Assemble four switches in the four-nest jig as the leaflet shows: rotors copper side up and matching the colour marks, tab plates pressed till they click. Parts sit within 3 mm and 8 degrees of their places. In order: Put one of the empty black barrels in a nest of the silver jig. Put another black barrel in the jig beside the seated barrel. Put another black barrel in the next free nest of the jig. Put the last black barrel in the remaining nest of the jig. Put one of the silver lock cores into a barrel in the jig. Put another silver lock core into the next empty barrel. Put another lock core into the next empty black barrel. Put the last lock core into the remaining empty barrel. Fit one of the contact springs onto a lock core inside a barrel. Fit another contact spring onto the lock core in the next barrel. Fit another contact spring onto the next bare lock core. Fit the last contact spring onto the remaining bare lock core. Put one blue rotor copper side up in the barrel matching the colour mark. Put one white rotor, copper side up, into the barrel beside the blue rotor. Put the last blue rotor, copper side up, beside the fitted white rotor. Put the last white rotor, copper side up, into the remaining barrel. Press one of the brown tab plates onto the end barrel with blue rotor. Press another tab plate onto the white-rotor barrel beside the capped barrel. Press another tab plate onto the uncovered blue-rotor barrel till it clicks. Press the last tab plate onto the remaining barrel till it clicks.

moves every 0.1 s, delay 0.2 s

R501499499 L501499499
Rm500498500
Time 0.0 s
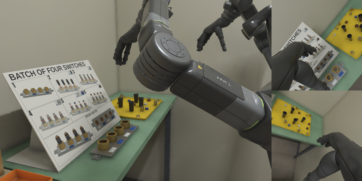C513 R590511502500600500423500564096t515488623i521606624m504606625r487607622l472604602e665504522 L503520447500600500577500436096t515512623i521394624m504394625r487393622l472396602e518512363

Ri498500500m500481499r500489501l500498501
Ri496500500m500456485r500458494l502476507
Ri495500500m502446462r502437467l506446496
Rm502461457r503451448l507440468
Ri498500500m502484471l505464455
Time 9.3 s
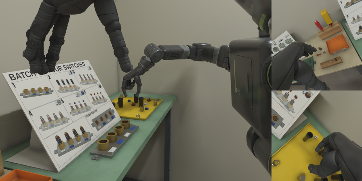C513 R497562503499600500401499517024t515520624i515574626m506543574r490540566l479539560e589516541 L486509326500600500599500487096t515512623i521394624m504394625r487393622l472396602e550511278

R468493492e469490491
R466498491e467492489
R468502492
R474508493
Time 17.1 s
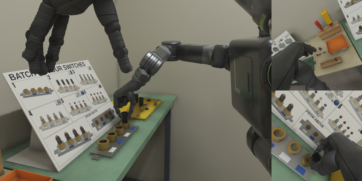C513 R492571450500600500402500517011t515528624i516563625m506545563r490542556l478542551e547514520 L486509326500600500599500487096t515512623i521394624m504394625r487393622l472396602e550511278

R501504501
hold
hold
Rt501516496i502486496r500501500
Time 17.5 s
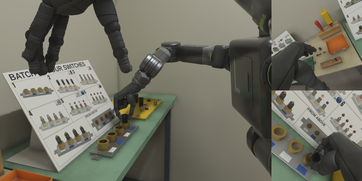C513 R492573450500600499402500517011t515528624i516563625m506545563r490542556l478542551e547515520 L486509326500600500599500487096t515512623i521394624m504394625r487393622l472396602e550511278

Rt501507499i501494499
Rt500499500i500501500r500499500
Rt500499500r500499500
Rt500498500i500501500
Rt500498500i500502500
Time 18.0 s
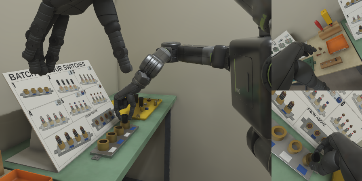C513 R492573450500600500402500517014t515526625i515565626m506545563r490542556l478542551e547515520 L486509326500600500599500487096t515512623i521394624m504394625r487393622l472396602e550511278

Rt500496500i500505500m500500501
Rt500493500i500509500m500500502r500498503l500499501
Rt500495500m500498507r500499506l501498505
Rm500498508r500499505l500498504
Rm500499507l501498504
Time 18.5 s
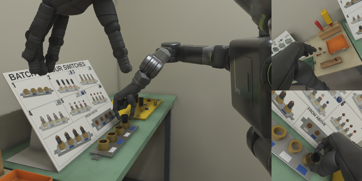C513 R492573450500600500402500517023t515520625i515572626m506545564r490540558l478541552e547515520 L486509326500600500599500487096t515512623i521394624m504394625r487393622l472396602e550511278

Rm500501505r500500502l501498503
R501498500r500500502
R501492500r500500502l500500502
R501483501t500501500r500500502
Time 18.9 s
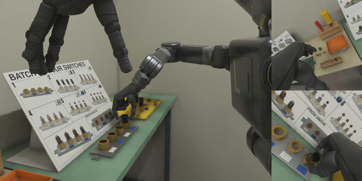C513 R492573450500600500402500517025t515519625i516574626m506543573r490540563l479538557e547515520 L486509326500600500599500487096t515512623i521394624m504394625r487393622l472396602e550511278

R500474505r500500502e505484503
R500469512l500501501
R498471525
R496476538
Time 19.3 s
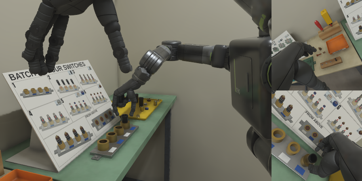C513 R491566451500600500402500517025t515520625i516574626m506544574r490540565l479538559e549510521 L486509326500600500599500487096t515512623i521394624m504394625r487393622l472396602e550511278

R494483550
R493488557
R493494561e539503524
R493497562
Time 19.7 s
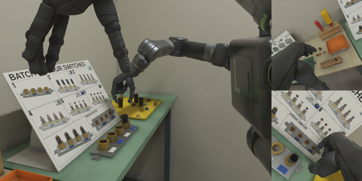C513 R490558467500600499402500517024t515520625i516574626m506544574r490540566l479539559e561509530 L486509326500600500599500487096t515512623i521394624m504394625r487393622l472396602e550511278

R493498561
R493500561
R493502561
R493505561
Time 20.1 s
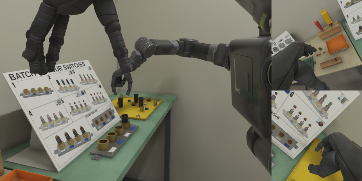C513 R487557491500600499402500517024t515520625i516574626m506544574r490540566l479539559e575512537 L486509326500600500599500487096t515512623i521394624m504394625r487393622l472396602e550511278

R494510555
R495515547
R496519533
R498519519e503502501
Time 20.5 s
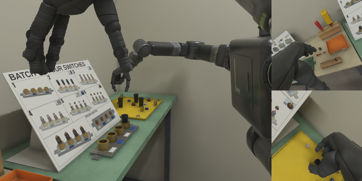C513 R484560514500600499402500517024t515520625i516574626m506544574r490540566l479539559e582515539 L486509327500600500599500487096t515512623i521394624m504394625r487393622l472396602e550511278

R500513507
R501504502501500501500
hold
hold
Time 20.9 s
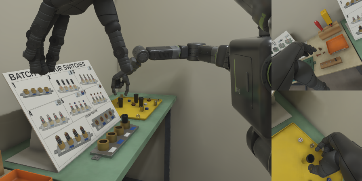C513 R483566521500600499402500517024t515520625i516574626m506544574r490540566l479539559e583516540 L486509327500600500599500487096t515512623i521394624m504394625r487393622l472396602e550511278

hold
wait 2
R500499498
hold
hold
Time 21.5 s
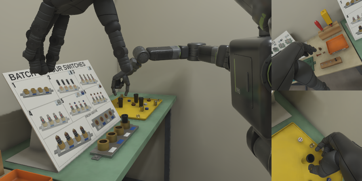C513 R483566521499600500402500517024t515520625i516574626m506544574r490540566l479539559e583516540 L486509327500600500599500487096t515512623i521394624m504394625r487393622l472396602e550511278

hold
R501503500
R500508500
R500514501
R499515501
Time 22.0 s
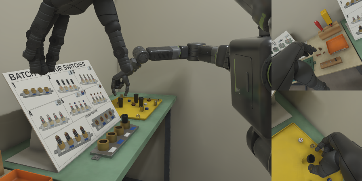C513 R483567520500600500401500517024t515520625i516574626m506544574r490540566l479539559e583516540 L486509327500600500599500487096t515512623i521394624m504394625r487393622l472396602e550511278

R501514500
R501510499
hold
R501501500
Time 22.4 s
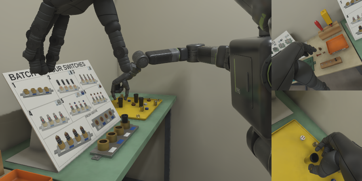C513 R482573521500600500401500517024t515520625i516574626m506544574r490540566l479539559e582518540 L486509327500600500599500487096t515512623i521394624m504394625r487393622l472396602e550511278

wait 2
Rt500506500i500493500
Rt500512500i500487500
Rt500513500i500486500
Rt500511499i500492499
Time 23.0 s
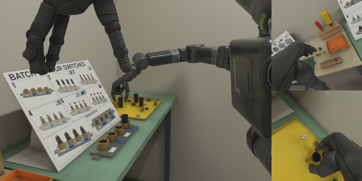C513 R483574521500600500401500517019t515523625i516570626m506544574r490540566l479539559e582518540 L486509327500600500599500487096t515512623i521394624m504394625r487393622l472396602e550511278

Rt500504499i500494498
Rt501510496i502487495m500500498r500501498l500500498
Rt502516494i503481493m500500497r500500497
Rt502519494m500500497l501500497
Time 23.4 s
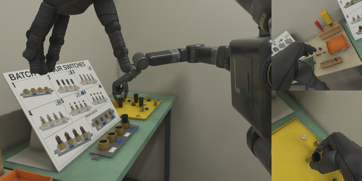C513 R483574521500600500401500517011t515528625i515564626m506544574r490540566l479539559e582518540 L486509326500600500599500487096t515512623i521394624m504394625r487393622l472396602e550511278

R501496500m500500497r500500497
R501490500m500500497r500500497l501501498
R501480499t502518495m500500497r500500497l500501498
R501470496
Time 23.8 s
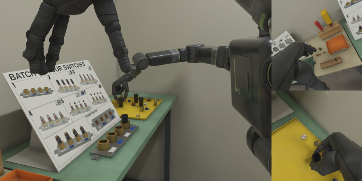C513 R483574521500600500401500517011t515528624i515562625m507544570r491540562l479539556e582518540 L486509327500600500599500487096t515512623i521394624m504394625r487393622l472396602e550511278

R501465489i503484495m500500497r500500497l500500498
R502464478
R503471465t502519494m500500497r499501498l500501498e489487496
R504481453
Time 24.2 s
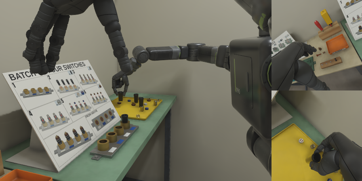C513 R483562518499600500402499517011t515528624i516563625m507544567r491540559l479540553e582515539 L486509327500600500599500487096t515512623i521394624m504394625r487393622l472396602e550511278

R504491447i502483494m500500497r500501499l500501499
R504497442
R504499442t502517495m500501499r500501499l500501499
R505500440
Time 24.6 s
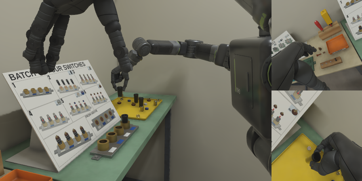C513 R484556500499600500402499517010t515529624i516563626m507544563r490541557l478541552e574512537 L486509326500600500599500487096t515512623i521394624m504394625r487393622l472396602e550511278

R505499441e466489481
R505499441r499502499
R504498442
R505499441
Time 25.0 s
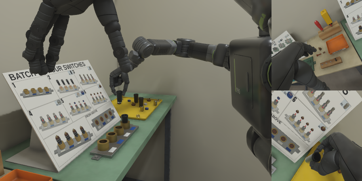C513 R485556476499600500402499517011t515529624i515563626m507545563r490542556l478542551e561508530 L486509326500600500599500487096t515512623i521394624m504394625r487393622l472396602e550511278

R505500441
R505501443e463491463
R504505448
R504511457
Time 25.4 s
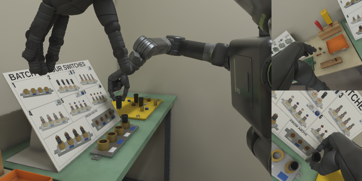C513 R486556452499600500402499517011t515529624i515563626m507545563r489543556l478542551e546506517 L486509326500600500599500487096t515512623i521394624m504394625r487393622l472396602e550511278

R503517471
R502518485
R501514495
hold
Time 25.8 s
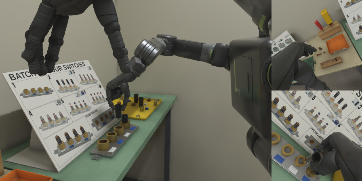C513 R487561437500600500402500517011t515529624i515563626m507545563r489543556l478542551e537508508 L486509326500600500599500487096t515512623i521394624m504394625r487393622l472396602e549511278

R501501500
hold
hold
hold
hold
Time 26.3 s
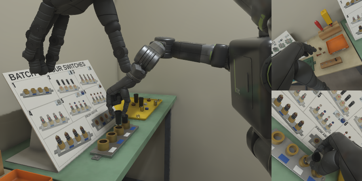C513 R487564436500600500401500517011t515529624i515563626m507545563r489543556l478542551e537509507 L486509326500600500599500487096t515512623i521394624m504394625r487393622l472396602e550511278

R502499502
hold
R501499502
hold
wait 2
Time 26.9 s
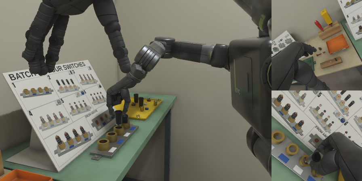C513 R487564436499600500401499517011t515529624i515563626m507545563r489543556l478542551e537509508 L486509326500600500599500487096t515512623i521394624m504394625r487393622l472396602e550511278

R501500501
R501502500
R501505500
R501506500
R501505501
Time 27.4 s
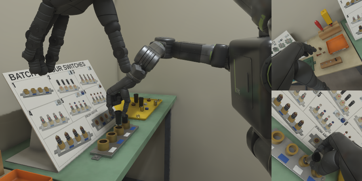C513 R487565436499600500401499517011t515529624i515563626m507545563r489543556l478542551e537509507 L486509326500600500599500487096t515512623i521394624m504394625r487393622l472396602e550511278

R501505501
R501505501
R501505501
R501504501
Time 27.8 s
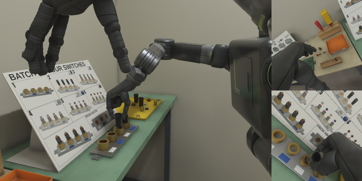C513 R487568436500600500401500517011t515529624i515563626m507545563r489543556l478542551e536511507 L486509326500600500599500487096t515512623i521394624m504394625r487393622l472396602e550511278

R501505500
R501505500
R501505501e499500498
R501505501
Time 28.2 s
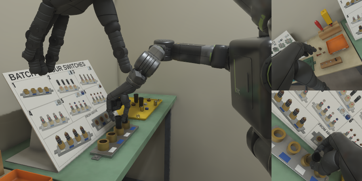C513 R487570436500600500401500517011t515529624i515563626m507545563r489543556l478542551e536512507 L486509326500600500599500487096t515512623i521394624m504394625r487393622l472396602e550511278

R501505501
R501505501
hold
hold
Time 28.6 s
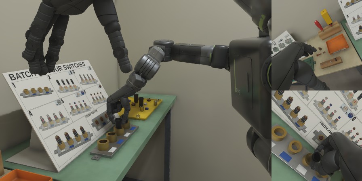C513 R487572436499600500401499517011t515529624i515563626m507545563r489543556l478542551e536513507 L486509326500600500599500487096t515512623i521394624m504394625r487393622l472396602e550511278

hold
Rt501510497i501490497
Rt500501500i500499500
Rt500499500i500501500
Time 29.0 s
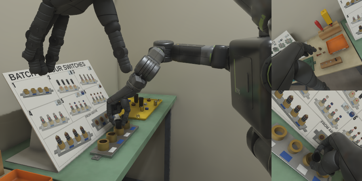C513 R487573436500600500401500517011t515528624i515563626m507545563r489543556l478542551e536513507 L486509326500600500599500487096t515512623i521394624m504394625r487393622l472396602e550511278

Rt500499500i500501500
Rt500498500i500502500
Rt500498500i500502500
Rt500493500i500508500m500500502r500499502l500499501
Ri500508500m500498506r500498506l501498505
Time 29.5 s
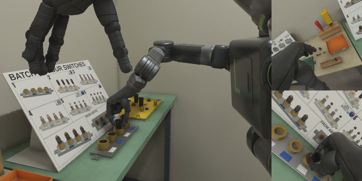C513 R487573436500600500401500517016t515525624i515566626m507545563r489543556l478542551e536513507 L486509326500600500599500487096t515512623i521394624m504394625r487393622l472396602e550511278

R501499500t500496500m500498507r500499504l500499503
Rm499499507r501497504l501499505
Rm499500505r501498504l501499504
hold
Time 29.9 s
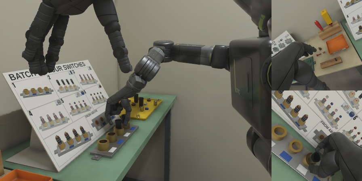C513 R487573436500600500401500517024t515520624i515574626m506543571r490541561l478540555e536513507 L486509326500600500599500487096t515512623i521394624m504394625r487393622l472396602e550511278

R501496501m500500502r500500502
R501489501r500500502l500500501
R502481503
R503477507500501500500r499501501
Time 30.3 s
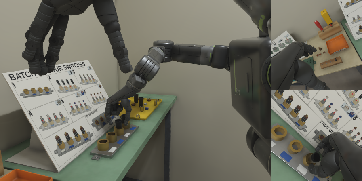C513 R487571436499600500402499517025t515519624i515575626m506543574r491539565l479539559e536512507 L486509326500600500599500487096t515512623i521394624m504394625r487393622l472396602e550511278

R505477516500502500500
R508481528500504500500e517489520
R511486540500505500500e525492528
R513490549500506500500e532496534
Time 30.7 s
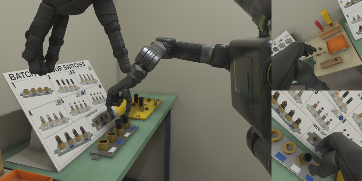C513 R488563442499600500402499520025t515519624i515575626m506543574r490540566l479540559e540508512 L486509326500600500599500487096t515512623i521394624m504394625r487393622l472396602e550511278

R515493554500507499500e537501536
R516497555500509499500e539503534
R515497555500509500500
R515499555500509500500 L501499500
